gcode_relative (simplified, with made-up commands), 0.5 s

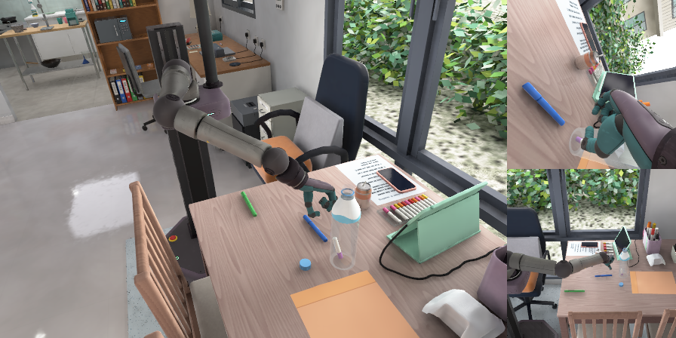R 695 293 101, 45 7 -89, -13 99 1, 14, tips 17 27 106, 17 67 108, 6 44 74, -10 40 66, -21 39 60. Camera 1396 -120 780, -82 24 -53, 33 94 -8

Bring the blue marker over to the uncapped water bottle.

G91 G1 X-0.1 Y0.0 Z-47.1 A-1.5 B8.1 C-2.5 S13.8
